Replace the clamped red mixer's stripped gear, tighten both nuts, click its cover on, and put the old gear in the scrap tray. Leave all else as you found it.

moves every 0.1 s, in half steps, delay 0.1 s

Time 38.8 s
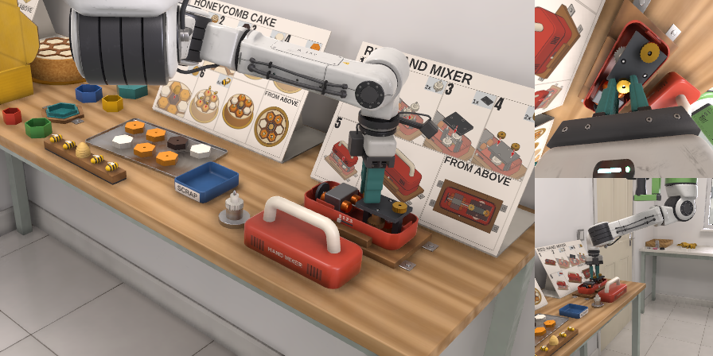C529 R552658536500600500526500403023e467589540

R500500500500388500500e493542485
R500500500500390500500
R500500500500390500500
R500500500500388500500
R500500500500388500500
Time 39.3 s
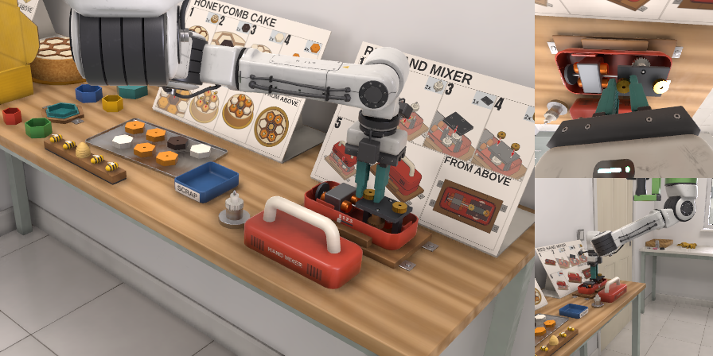C529 R552658536500600500596500472023e466600536

R500500500500390500500
R500500500500390500500e503546475
R500500500500396500510
R500500500500434500508
R500500500500476500500
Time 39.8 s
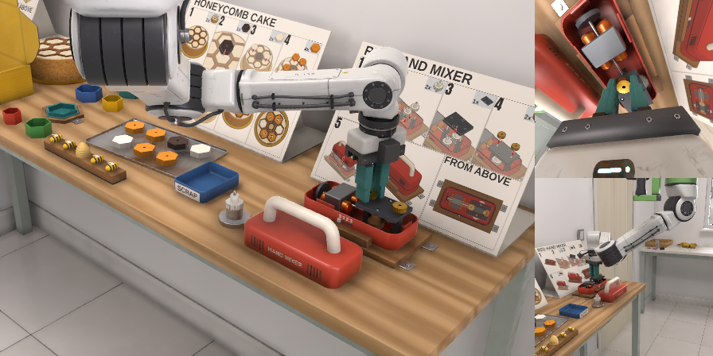C529 R552658536500600500578500563023e467610530

hold
hold
hold
hold
hold
R499498498500546500500
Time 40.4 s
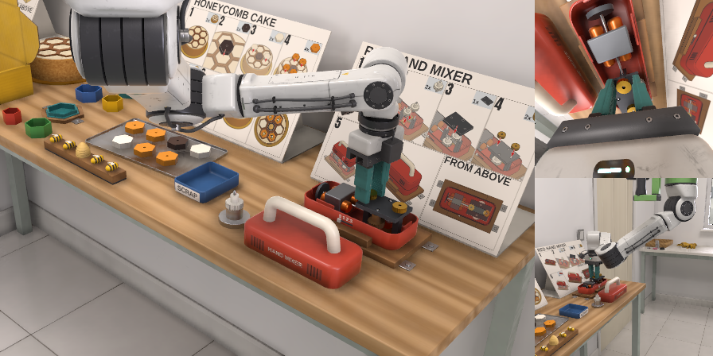C529 R552659536500600500575500566031e467610530

R500498500500590500500
R500498500500608500500
R500500500500610500500
R500500500500612500500
R500498500499612498500
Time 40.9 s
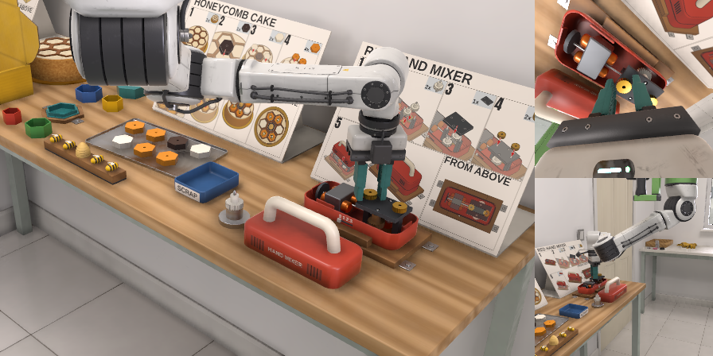C529 R552659536500600500599500489031e466599536

R500498497499610498500
R499500498500610500500
R500500500500610500500e501468512
R500498500500610500500
R500498500500612500500
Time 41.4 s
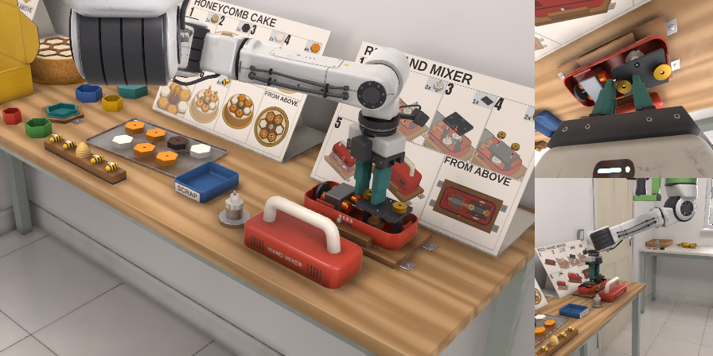C529 R552659536500600500543500410031e467589540

R500498500499612498500
R500500500499610498500
R500500500500610500500
R500498500500610500500e505474506
R500498500500610500500
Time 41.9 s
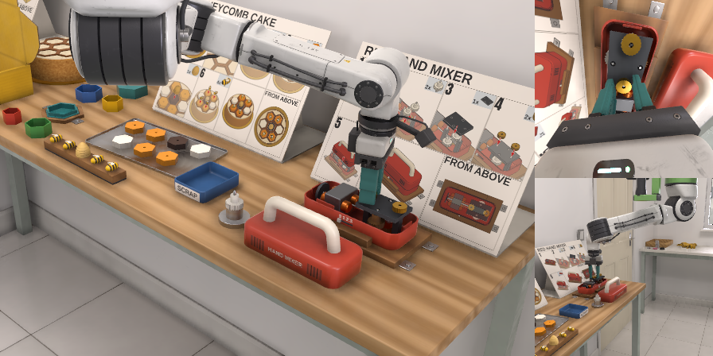C529 R552659536500600500445500416031e469580543

R500500500500612500500
R500498500500612500500
R499498498500610500500
R500498500500610500500
R500500500500610500500
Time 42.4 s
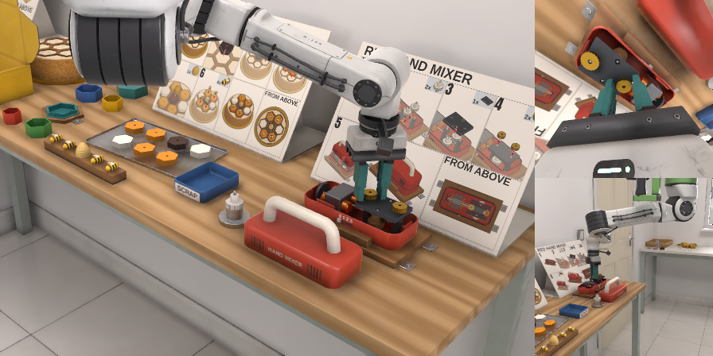C529 R552658536500600500400500502031e471572544

R500500500500610500500e504480502
R499500498500612500500
R500498500500612500500
R500498500500610500500
R500498500500602500500
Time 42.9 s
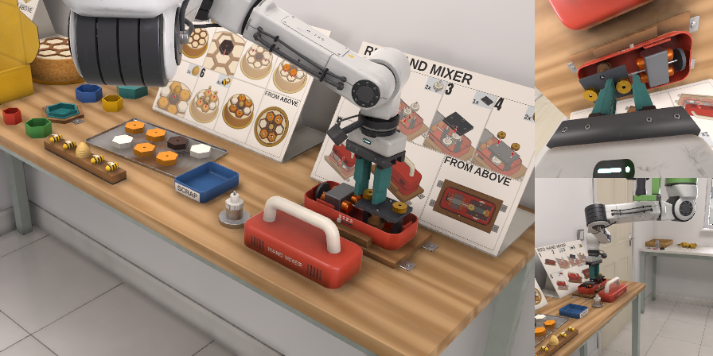C529 R552658536500600500450500587031e473566544

R502500499500566500500
R500500500500526500500
hold
R500498500500500500469
hold
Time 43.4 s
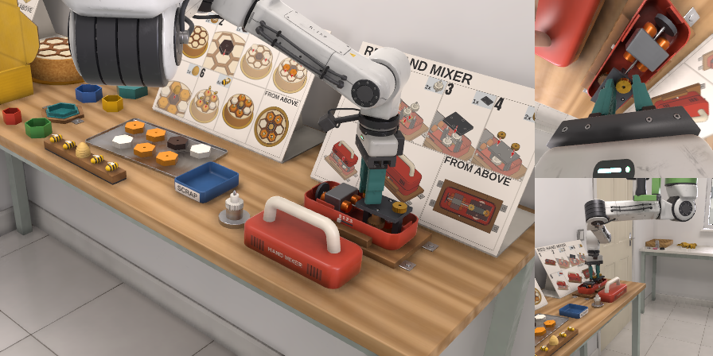C529 R552658536500600500488500599031e474564544

hold
hold
hold
hold
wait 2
R500500500500454500500e490514500
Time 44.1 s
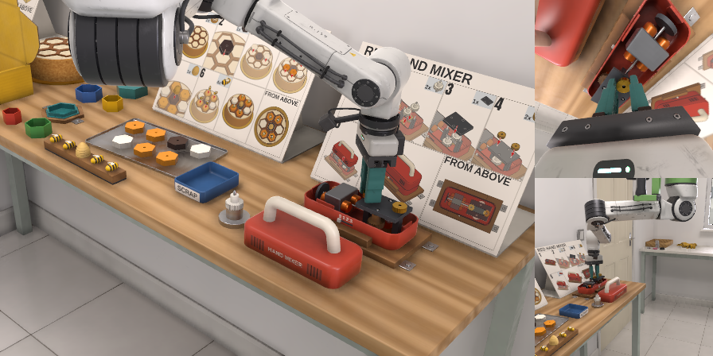C529 R552658536500600500488500599024e474564544

R500500500500408500500
R500500500500390500500
R500500500500390500500
R499500498500390500500
R499500498500388500500e490528497
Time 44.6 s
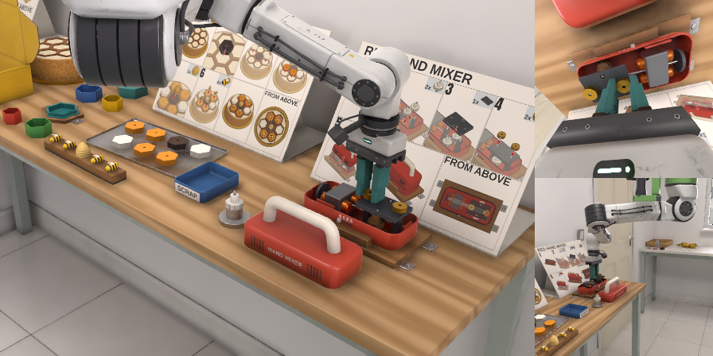C529 R552658536500600500418500558024e472569544

R499500498500388500500
R500500500500388500500
R500500500500390500500
R500500500500390500500e491532495
R500500500500388500500
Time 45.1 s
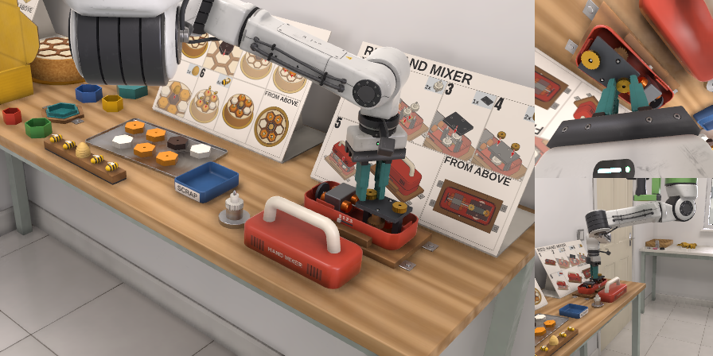C529 R552658536500600500408500461024e469577543

R500500500500388500500
R500500500500390500500
R500500500500390500500
R500500500500388500500
R500500500499388498500e494540489
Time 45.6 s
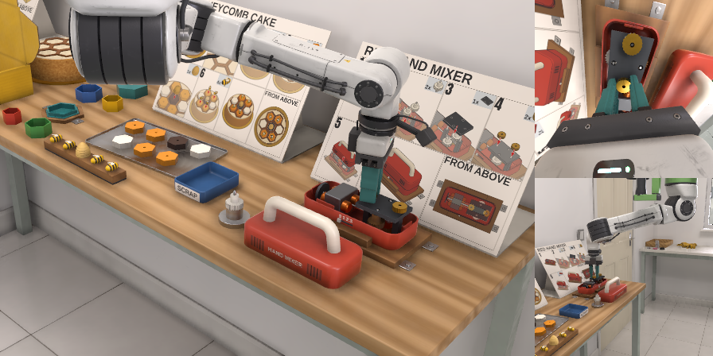C529 R552658536500600500486500401024e468585542

R500500500499390498500
R500500500500390500500
R500500500500388500500
R500500500500388500500
R500500500500390500500e497544482
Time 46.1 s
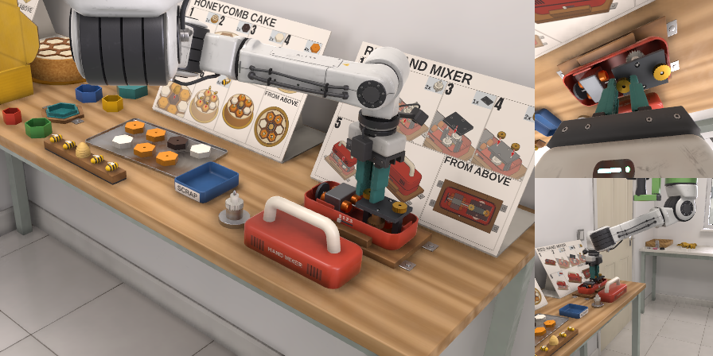C529 R552658536500600500577500436024e466594538

R500500500500390500500
R500500500500388500500
R500500500500388500500
R498500501500390500500
R498500501500398500510
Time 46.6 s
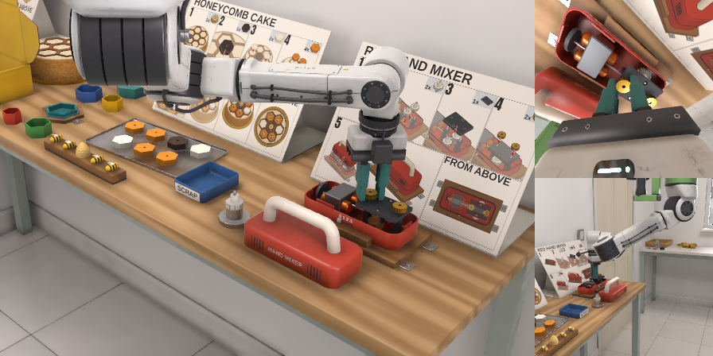C529 R552658536500600500595500532024e467605533

R498500501500434500508
R498500501500474500500
hold
hold
hold
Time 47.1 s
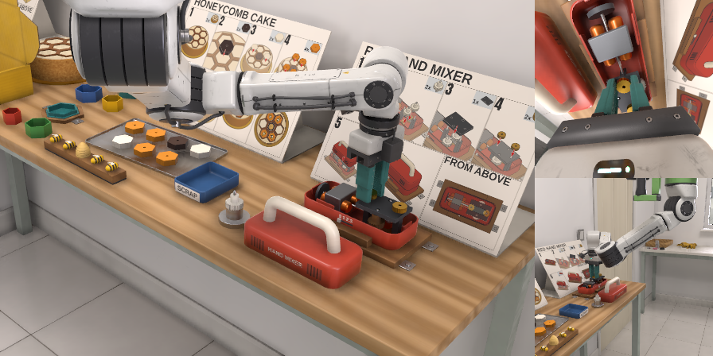C529 R552658536500600500574500567030e467609531

hold
hold
hold
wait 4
R502500499500546500500
R502498499500592500500
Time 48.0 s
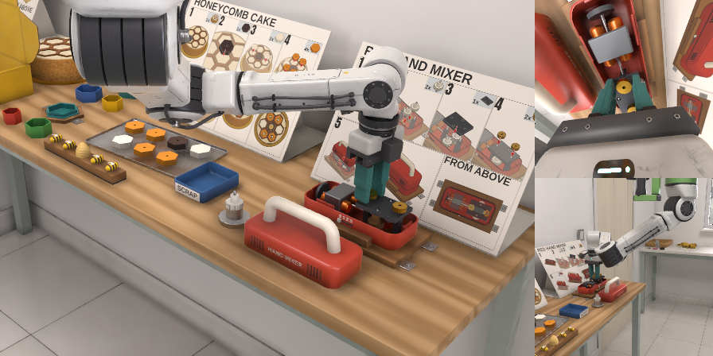C529 R552658536500600500582500557032e467607532

R500498500500610500500
R499498498499610498500
R500500500499610498500
R500500500500610500500
R500498500502610499500e500468513
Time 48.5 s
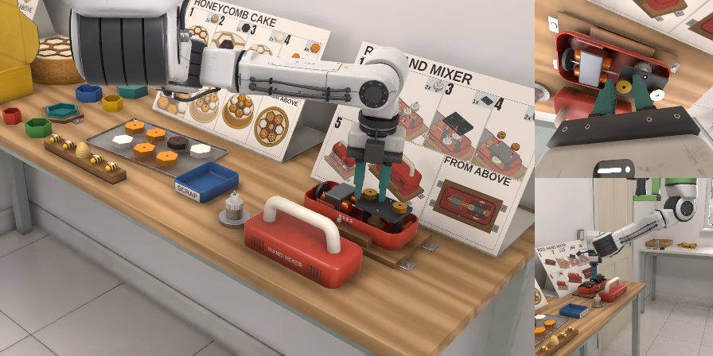C529 R552658536500600500592500460032e467596538

R500498500500610500500
R500500500500610500500
R500500500500612500500
R497498500499612498500
R500498500500610500500
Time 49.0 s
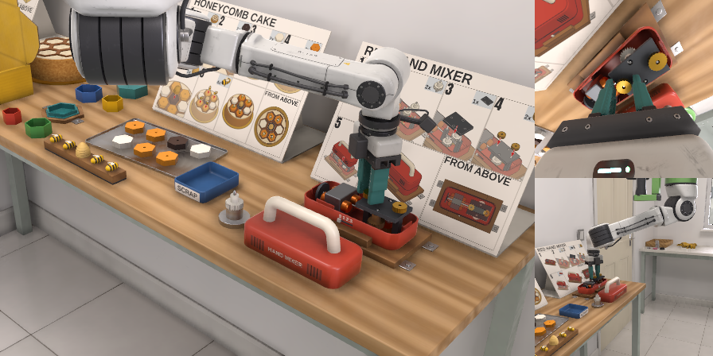C529 R552658536500600500513500401032e467586541

R500498500500610500500
R500500500500610500500e505474506
R500498500500610500500
R499500498500612500500
R502498499500612500500
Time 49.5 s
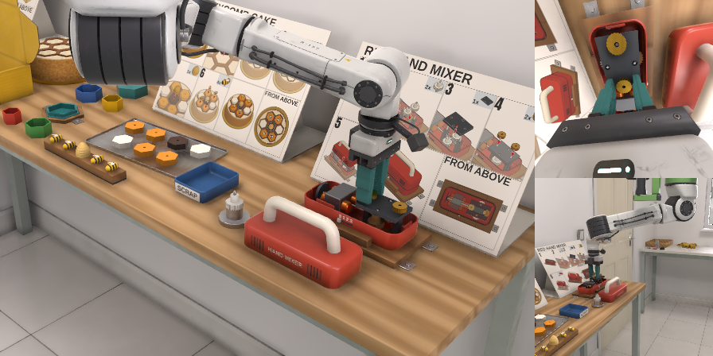C529 R552658536500600500423500436032e469578543

R500498500500610500500
R500498500500610500500e505478504
R500500500500612500500
R500500500500612500500
R500498500500610500500
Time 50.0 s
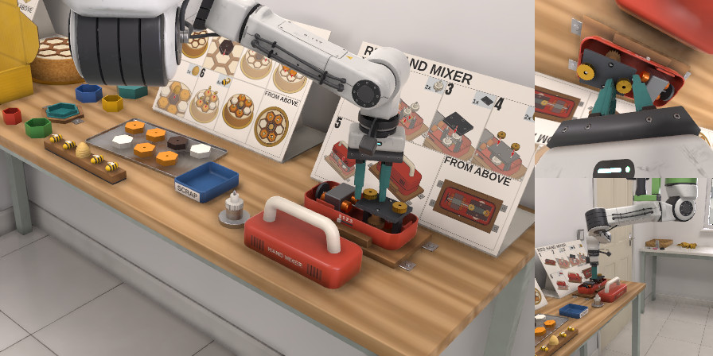C529 R552658536500600500406500533032e471571544

R499498498500610500500
R500498500500610500500
R500500500500610500500e506484501
R500500500500604500500
R500500500500566500500
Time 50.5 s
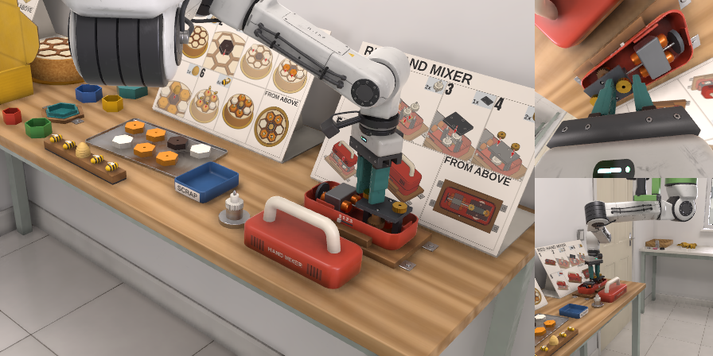C529 R552658536500600500476500597032e474565544

R500498500500524500500
R499500498500504500500
R499498498500500500468
hold
hold
R500500500
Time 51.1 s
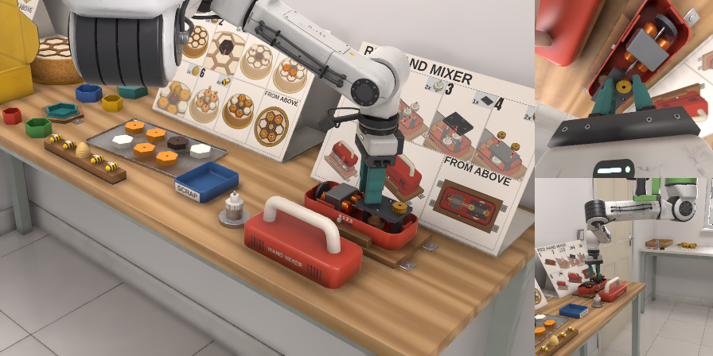C529 R552658536500600500487500599032e474564544

hold
hold
hold
hold
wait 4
R501500502500454500500
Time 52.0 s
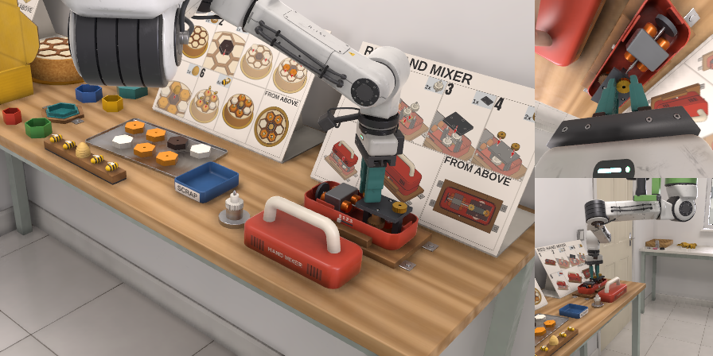C529 R552658536500600499487501599024e474564544

R501500502500410500500
R501500502500392500500
R501500502500388500500e489526499
R501500502500388500500
R500500503500388500500
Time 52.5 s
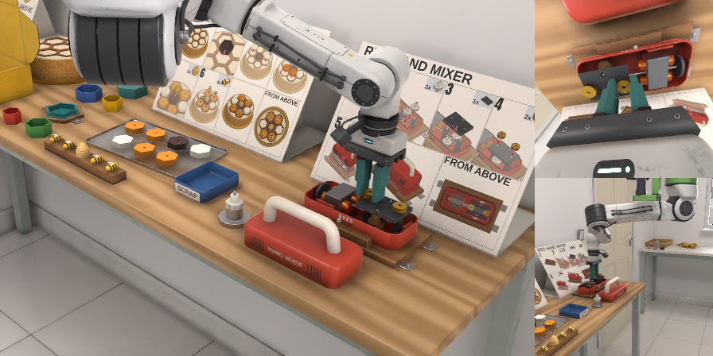C529 R552658536500600500413500549024e472569544

R500500503500388500500
R500500503500388500500
R500500503500388500500e492530496
R500498503500388500500
R498498501500388500500
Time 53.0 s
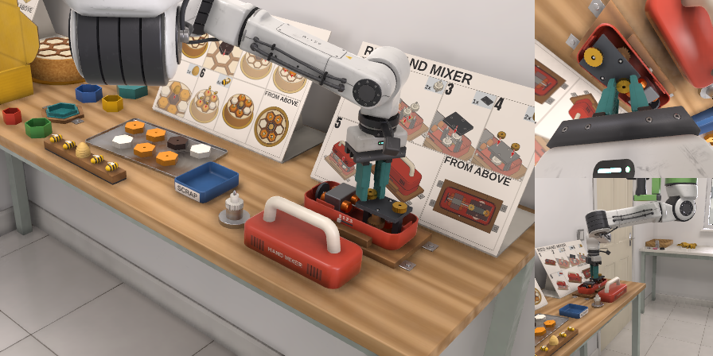C529 R552658536500600500413500451024e469576543

R498498501500388500500
R498498501500388500500e492534493
R498498501500390500500
R498498501500390500500
R498498501498388501500
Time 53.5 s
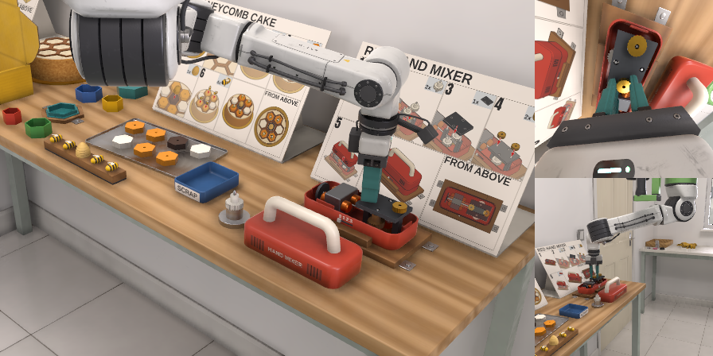C529 R552658536500600500496500400024e468584542

R498498501498388501500
R498498501500390500500e496536488
R498496501500390500500
R498496501500388500500
R498496501500388500500
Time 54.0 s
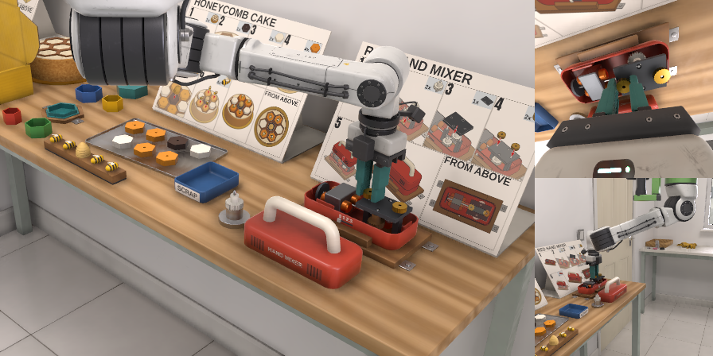C529 R552658536500600500583500444024e466593539

R498496501500388500500e498544481
R500498500500390500500
R500500500500390500500
R500500500500390500500
R500500500500396500500
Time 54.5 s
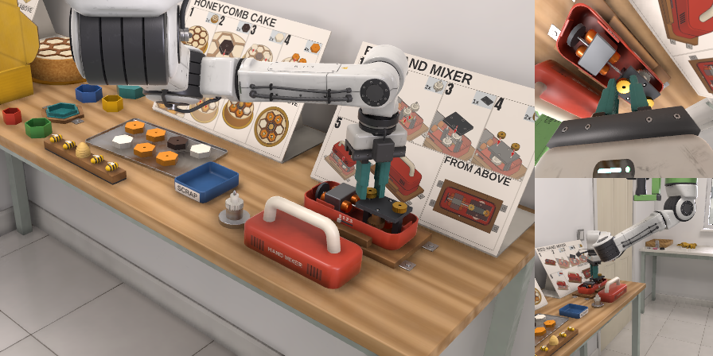C529 R552658536500600500595500532024e466602535

R500498500500434500500
R500498500500476500500
hold
hold
R500492500
R498484501500504500500
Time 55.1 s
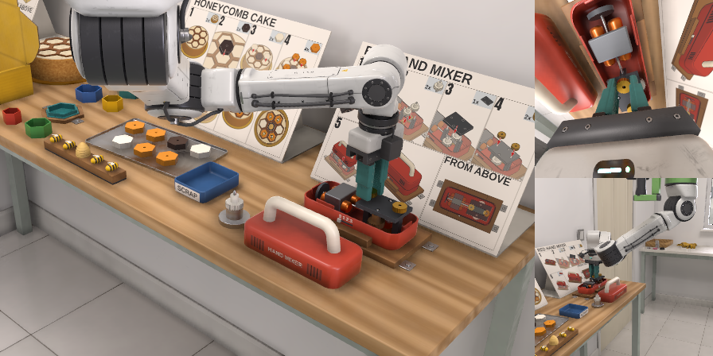C529 R552657536500600500575500566024e466607532

R487474510500528500500
R475470520500556500500
R464478528500580500500
R457492533500598500500
R455498537500604500500
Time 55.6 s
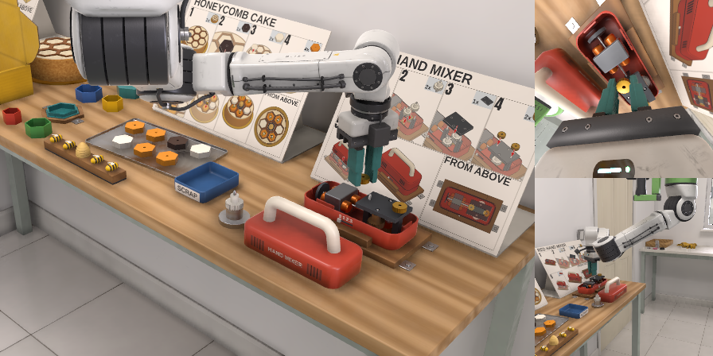C529 R548652540500600500594500535023e462601535

R454500538500606500500
R454500538500606500500
R454500538500608500500e458464507
R455498537500608500500e461466505
R454498536500606500500
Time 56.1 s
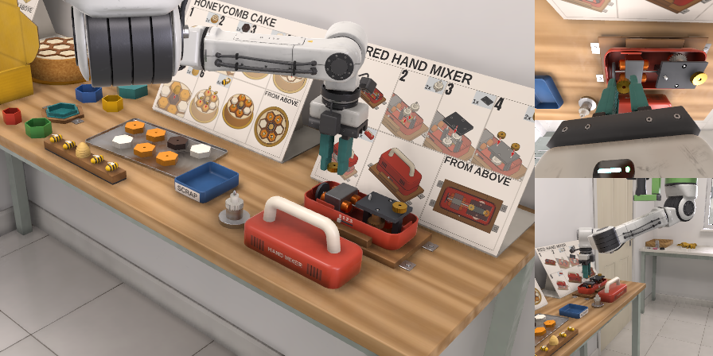C529 R534652551500600500575500434023e448588539

R454498538500606500500
R454500538500608500500
R455500537500608500500
R454504536500606500500
R454522536500604500500e474488495
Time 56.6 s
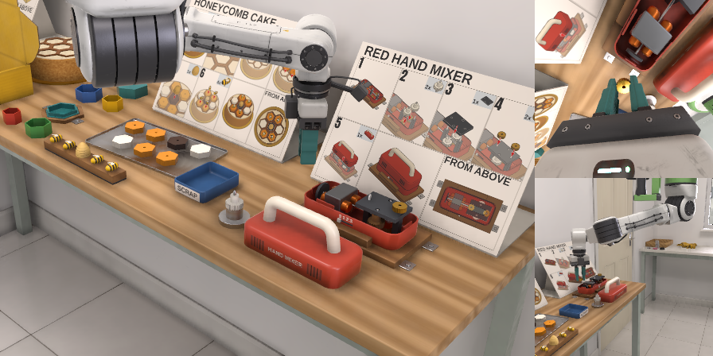C529 R522652561500600500487500401023e439578540

R460544533500596500500
R474572522500562500500
R489586509502526499500
R497582500502508499500
R502562499
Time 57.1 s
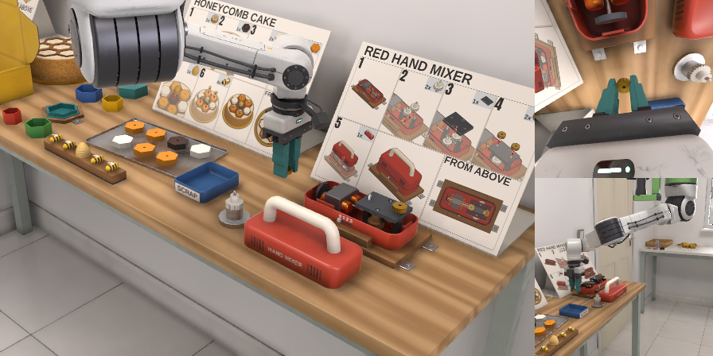C529 R515669567500600500436500424023e439585538

R502542499
R500528500500500500512
R500512500
hold
hold
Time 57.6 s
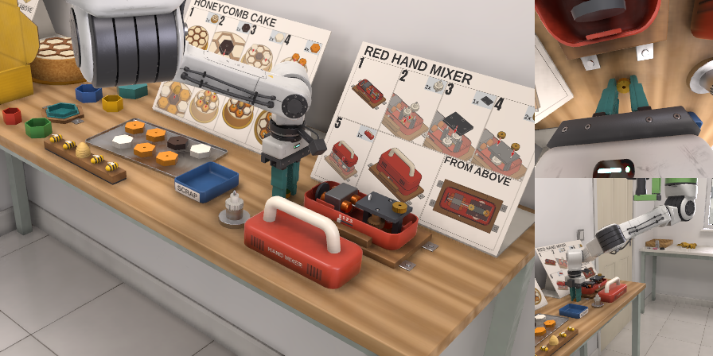C529 R515677567500600500435500424023e440588537

hold
hold
R500500500
hold
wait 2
R500468500
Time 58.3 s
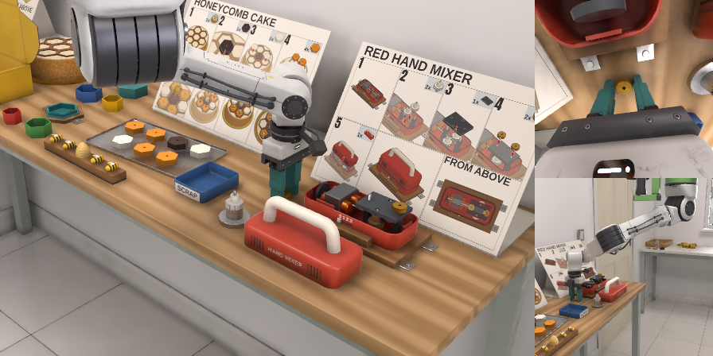C529 R515677567500600500435500424035e440588537

R500434500
R502406499500502500500e485452509
R508402491500510500500e487448510
R534416471500538500500e511452514
R559442449500566500500
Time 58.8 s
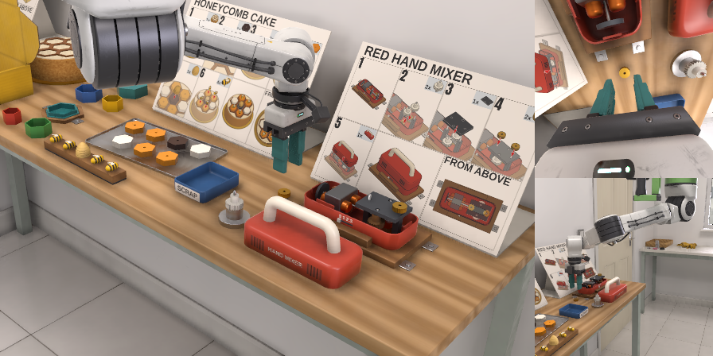C529 R518656564500600500426500432035e438576540

R578472434500584500500
R583492431498592501500
R586500428498594501500
R586500428500594500500
R588500427500596500500
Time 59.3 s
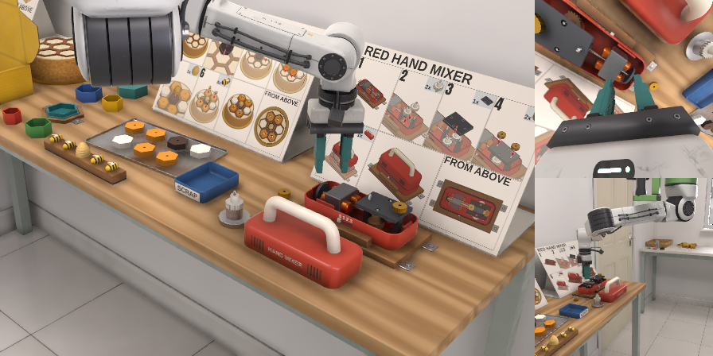C529 R540653546500600500400500509036e457571544

R588500427500596500500e590500501
R586500428500596500500
R581502432500596500500
R566508444499600498500
R545514460499600498500
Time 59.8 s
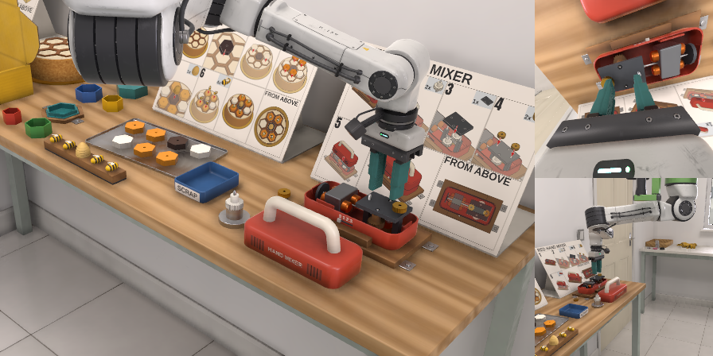C529 R561654528500600500445500584036e480570543

R522520483502584499500
R508522494502562499500
R500518500500542500500
R500512500500530500465
R500508500500516500500
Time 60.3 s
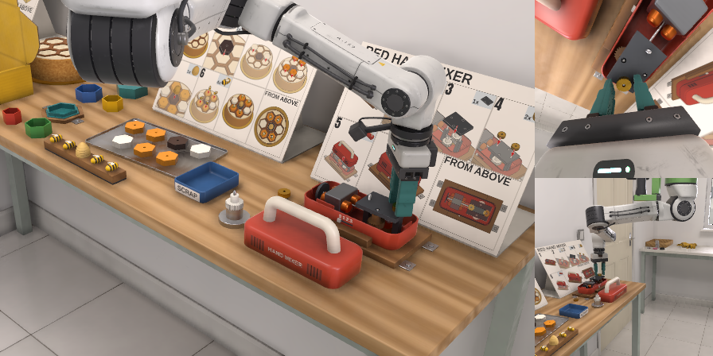C529 R564659526500600500497500600035e485570542

hold
hold
hold
hold
hold
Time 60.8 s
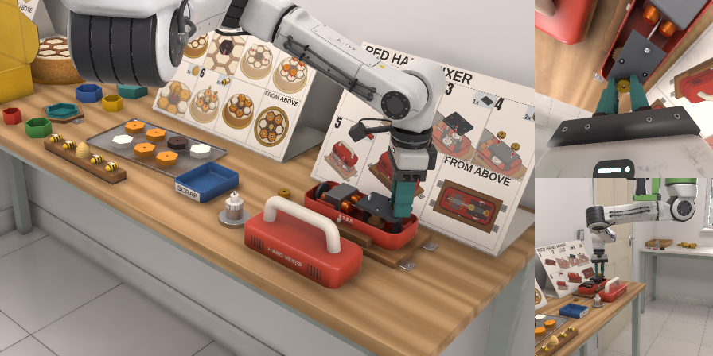C529 R564659526500600500499500600024e485570542

hold
R500498500500456500500e494516499
R500498500500410500500
R499498498500390500500
R499498498500388500500
R499498498500388500500
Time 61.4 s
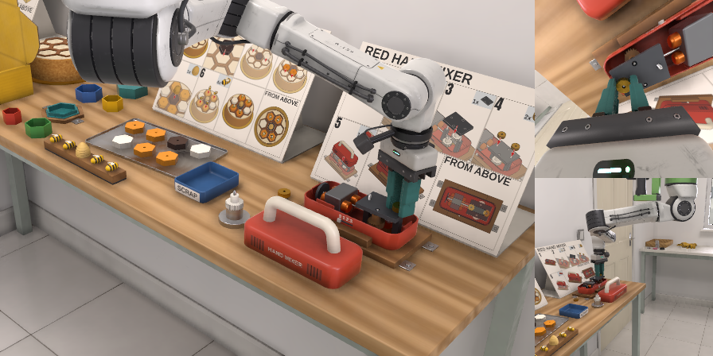C529 R564659526500600500433500574024e484575542

R499498498500390500500e488530497
R499498498500390500500
R499498498500390500500
R500498497500390500500
R500498497500388500500e491536492
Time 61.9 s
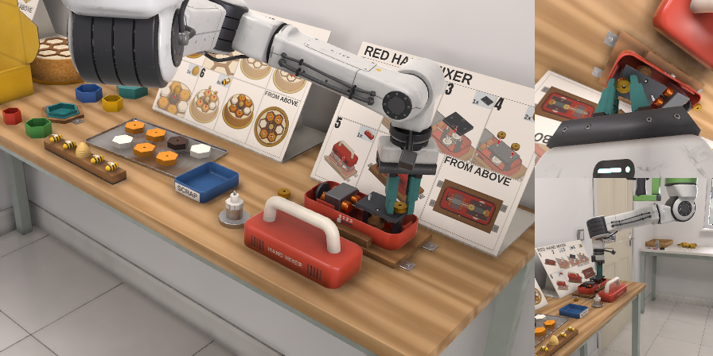C529 R564659526500600500402500482024e481582541

R502498499500388500500
R502498499500390500500
R502498499500390500500
R502498499499388498500
R502498499499388498500e495538486
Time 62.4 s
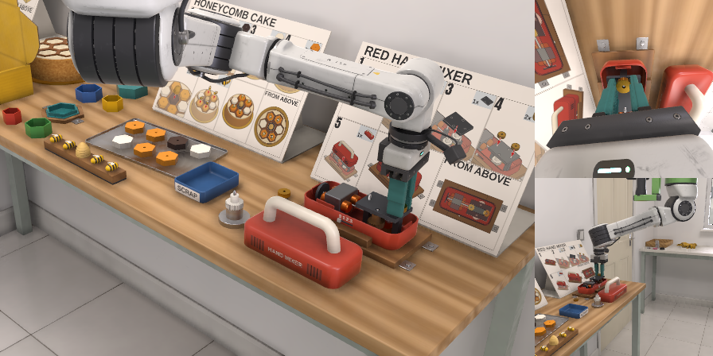C529 R564659526500600500465500406024e479591538

R502498499500390500500
R503498500500390500500
R503498500500390500500
R503498500502388499500e497544480
R503498500502388499500
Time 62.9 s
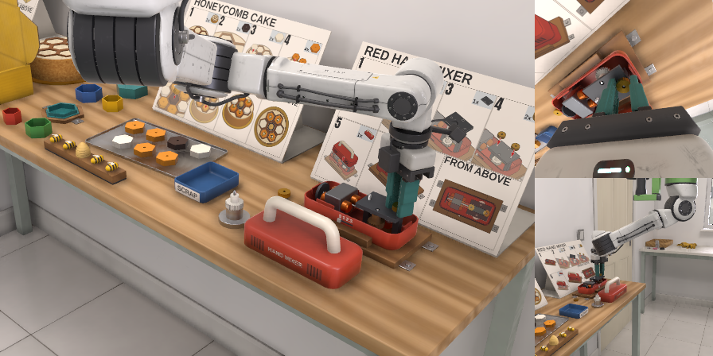C529 R564659526500600500561500421024e478601534

R501498502500388500500
R501498502500390500500
R501498502500390500500e502526483
R501498502500388500500e503516490
R501498502500388500500e500500500
